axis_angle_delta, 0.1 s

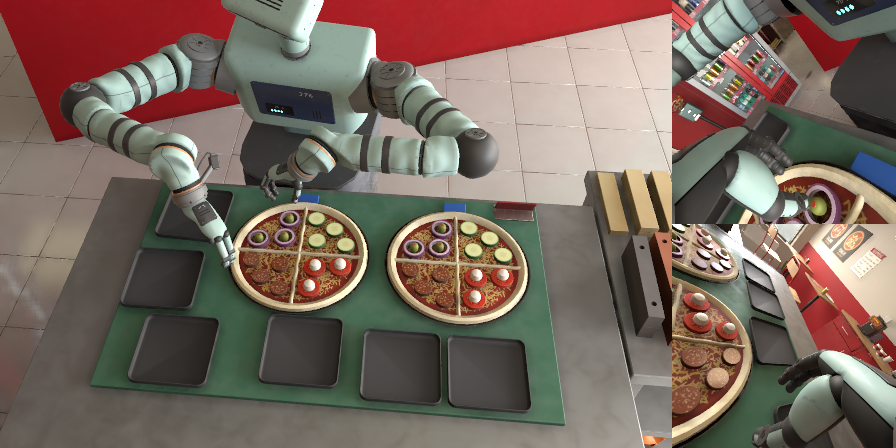R 582 -28 133, 0 0 -100, 65 76 0, 52, tips 13 7 105, 18 72 106, 4 72 105. L 374 39 87, 0 0 -100, 12 99 0, 33, tips 13 -17 105, 18 -62 105, 3 -62 106. Base. Camera 1321 387 1140, -64 -16 -75, -23 97 -1

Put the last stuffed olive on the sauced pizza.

right position: 0.0 -0.1 0.0; thumb: 0.0 0.0 0.0; index: 0.0 -0.1 0.0; middle: 0.0 0.0 0.0
left position: -2.2 -2.8 3.4; rotation: -0.01 0.95 -0.30 0.1; gripper: 4.1; thumb: 0.0 0.4 0.0; index: 0.0 -0.4 0.0; middle: 0.0 -0.4 0.0
base: 0.0 0.0 0.0
